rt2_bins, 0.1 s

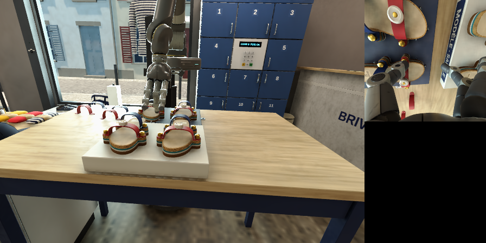R 381 -395 87, 9 -11 -99, 66 -74 14, 81, tips 0 -54 177, 30 124 157, 0 51 178, -30 125 157. Base. Camera 932 -823 284, -65 67 -36, 71 70 3

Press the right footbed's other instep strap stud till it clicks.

0 122 136 130 128 128 137 120 128 129 127 128 128 128 128 128 128 128 128 128 128 128 128
